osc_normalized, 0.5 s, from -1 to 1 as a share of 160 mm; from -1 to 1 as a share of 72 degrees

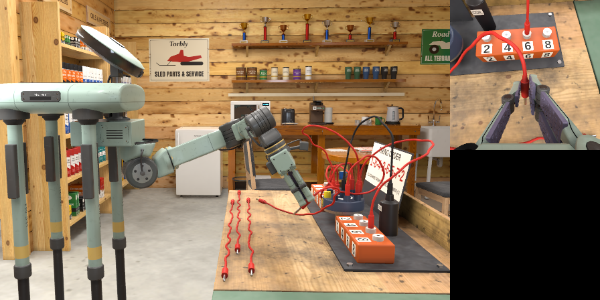R 753 -271 155, 51 -6 -86, -10 -99 0, 15. Base. Camera 563 -1468 432, -3 99 -12, 100 3 0

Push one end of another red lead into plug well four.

[0.370, 0.044, 0.007, -0.076, -0.416, -0.081, 1.00, 0.000, 0.000, 0.000]
